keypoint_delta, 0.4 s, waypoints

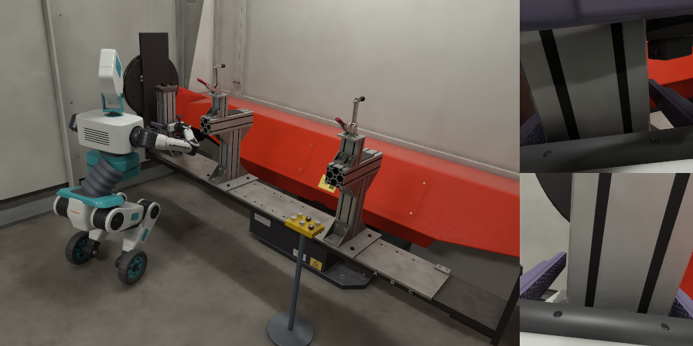R -635 822 2615, -82 0 58, 58 0 82, 128. L -541 914 2618, 81 -2 58, 58 0 -81, 128. Base. Camera 1043, 3 41 91, 100 -7 0

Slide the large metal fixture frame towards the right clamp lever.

R477493480499499481482493492 L506494466501500489512495496 B500500500
